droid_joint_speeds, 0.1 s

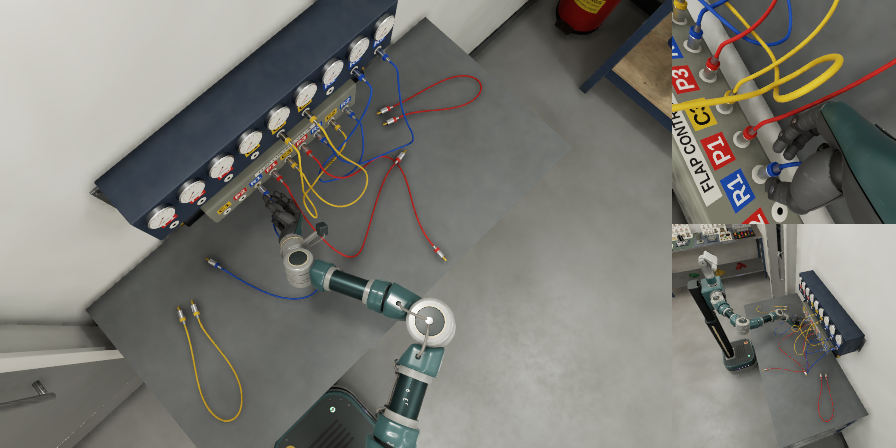R joints 94 69 -110 94 -153 46 45, 683 -438 167, 100 -2 0, -1 -54 -84, 26, tips 15 26 124, 23 68 126, 6 67 126, -10 40 66, -21 39 60. Torso joints 684. Base. Camera 327 -328 1322, 16 -15 -97, -69 -72 0

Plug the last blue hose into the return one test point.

[0.00, 0.00, 0.00, 0.00, 0.00, 0.00, 0.00, 0.77, 0.013, 0.073, 0.001, -0.009, -0.052, 0.001, -0.008, -0.062, 0.002, 0.000, 0.000, 0.000, 0.000, 0.000, 0.000, 0.000, 0.000, 0.000, 0.00]
